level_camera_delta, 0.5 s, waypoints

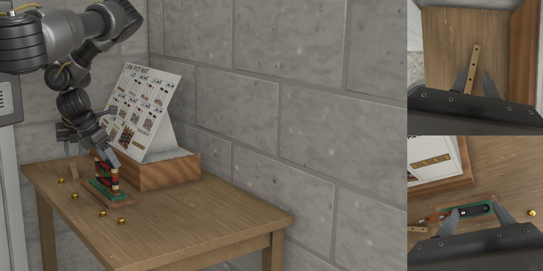R -278 468 1436, 40 88 25, 54 -1 -84, 76. L -449 519 1677, -12 93 36, 94 -1 33, 34. Camera 589, 0 26 96, 100 1 0

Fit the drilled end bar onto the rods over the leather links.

R488491484499496502500 L497512497511500505500
